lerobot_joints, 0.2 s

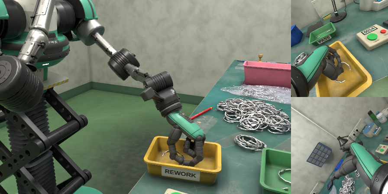R joints 70 21 -41 142 0 -103 138, 467 -27 482, 73 69 1, 69 -73 -7, 96, tips 15 -12 123, 21 106 124, 4 106 125, -13 107 122, -28 104 102. L joints 61 -1 -56 62 20 -60 57, 637 -113 17, 0 -28 -96, -100 2 0, 0, tips 19 -38 107, 20 -52 109, 7 -45 63, -10 -43 55, -22 -42 50. Torso joints 198. Camera 786 -670 385, -40 86 -31, 91 42 0
{"right_j1.pos": 69.8, "right_j2.pos": 20.7, "right_j3.pos": -40.7, "right_j4.pos": 142.0, "right_j5.pos": 0.1, "right_j6.pos": -102.8, "right_j7.pos": 137.5, "right_grip.pos": 100, "right_thumb_x.pos": 14.9, "right_thumb_y.pos": -12.0, "right_thumb_z.pos": 123.1, "right_index_x.pos": 21.1, "right_index_y.pos": 105.6, "right_index_z.pos": 124.2, "right_middle_x.pos": 3.9, "right_middle_y.pos": 106.3, "right_middle_z.pos": 125.3, "right_ring_x.pos": -12.6, "right_ring_y.pos": 106.7, "right_ring_z.pos": 121.6, "right_little_x.pos": -28.1, "right_little_y.pos": 104.4, "right_little_z.pos": 102.2, "left_j1.pos": 61.4, "left_j2.pos": -1.2, "left_j3.pos": -55.8, "left_j4.pos": 61.7, "left_j5.pos": 20.3, "left_j6.pos": -59.8, "left_j7.pos": 56.7, "left_grip.pos": 0, "left_thumb_x.pos": 18.7, "left_thumb_y.pos": -38.1, "left_thumb_z.pos": 106.7, "left_index_x.pos": 20.2, "left_index_y.pos": -52.0, "left_index_z.pos": 108.9, "left_middle_x.pos": 6.5, "left_middle_y.pos": -45.4, "left_middle_z.pos": 62.6, "left_ring_x.pos": -10.0, "left_ring_y.pos": -43.2, "left_ring_z.pos": 55.0, "left_little_x.pos": -22.2, "left_little_y.pos": -42.3, "left_little_z.pos": 50.1, "t1.pos": 197.8}

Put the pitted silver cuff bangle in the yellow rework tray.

{"right_j1.pos": 69.6, "right_j2.pos": 20.8, "right_j3.pos": -40.7, "right_j4.pos": 142.0, "right_j5.pos": 0.1, "right_j6.pos": -102.7, "right_j7.pos": 137.6, "right_grip.pos": 100, "right_thumb_x.pos": 14.9, "right_thumb_y.pos": -12.0, "right_thumb_z.pos": 123.1, "right_index_x.pos": 21.1, "right_index_y.pos": 105.6, "right_index_z.pos": 124.2, "right_middle_x.pos": 3.9, "right_middle_y.pos": 106.3, "right_middle_z.pos": 125.3, "right_ring_x.pos": -12.6, "right_ring_y.pos": 106.7, "right_ring_z.pos": 121.6, "right_little_x.pos": -28.1, "right_little_y.pos": 104.3, "right_little_z.pos": 102.2, "left_j1.pos": 61.5, "left_j2.pos": -1.1, "left_j3.pos": -57.5, "left_j4.pos": 59.9, "left_j5.pos": 20.9, "left_j6.pos": -57.5, "left_j7.pos": 57.5, "left_grip.pos": 1, "left_thumb_x.pos": 19.5, "left_thumb_y.pos": -48.7, "left_thumb_z.pos": 100.2, "left_index_x.pos": 21.4, "left_index_y.pos": -40.5, "left_index_z.pos": 100.4, "left_middle_x.pos": 6.5, "left_middle_y.pos": -45.4, "left_middle_z.pos": 62.7, "left_ring_x.pos": -10.3, "left_ring_y.pos": -43.7, "left_ring_z.pos": 55.6, "left_little_x.pos": -21.2, "left_little_y.pos": -42.4, "left_little_z.pos": 51.1, "t1.pos": 198.3}
